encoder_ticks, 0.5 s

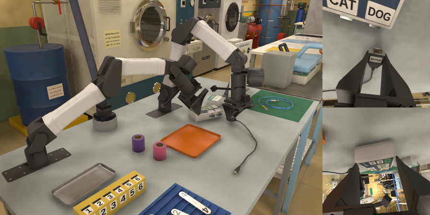R joints 77 63 34 41 96 7, 217 317 45, 25 62 -74, -92 38 0, 74. L joints -16 13 110 49 87 -34, 355 401 28, 13 -1 -99, 31 95 3, 30. Camera 814 -504 485, -64 66 -39, 72 70 0
2922,2766,2430,2519,3141,2128,74,1868,2200,3303,2611,3041,1664,30

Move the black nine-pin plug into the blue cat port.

2922,2761,2442,2511,3141,2127,70,1877,2224,3288,2703,3087,1677,25
